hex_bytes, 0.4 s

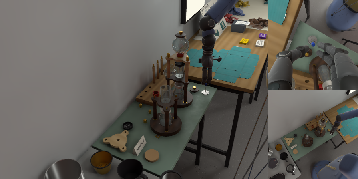R 388 889 1368, -1 100 -7, -11 -7 -99, 24, tips 0 -24 176, 15 22 178, -15 21 178. Base. Camera 946, -4 56 83, 100 7 0

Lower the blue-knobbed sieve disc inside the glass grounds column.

7F77F58C1800800800EFD8008407FF8007B28008007A27F4800800800
